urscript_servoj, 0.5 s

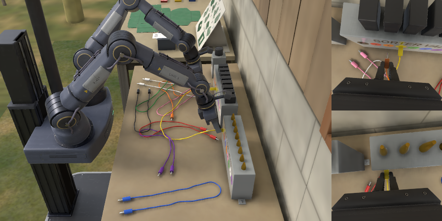R joints -24 52 -25 77 -5 35 11, 645 -135 881, 36 0 -93, 0 -100 0, 12. L joints 6 41 12 88 -46 39 31, 605 213 885, 35 0 -94, 0 -100 0, 12. Torso joints 480. Base. Camera 504 -1188 1741, -5 81 -59, 100 3 -4
servoj([-0.4137, 0.9062, -0.4305, 1.3442, -0.0919, 0.6191, 0.1914]) # right
rq_move(226) # right
servoj([0.1086, 0.7106, 0.2016, 1.5349, -0.7963, 0.6837, 0.5351]) # left
rq_move(228) # left
set_torso([0.480])
set_base([0.000, 0.000, 0.0000])

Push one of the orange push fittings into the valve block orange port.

servoj([-0.4155, 0.9100, -0.4322, 1.3368, -0.0930, 0.6335, 0.1929]) # right
rq_move(192) # right
servoj([0.1091, 0.7439, 0.1994, 1.4976, -0.7981, 0.6823, 0.5241]) # left
rq_move(254) # left
set_base([0.000, 0.000, 0.0001])
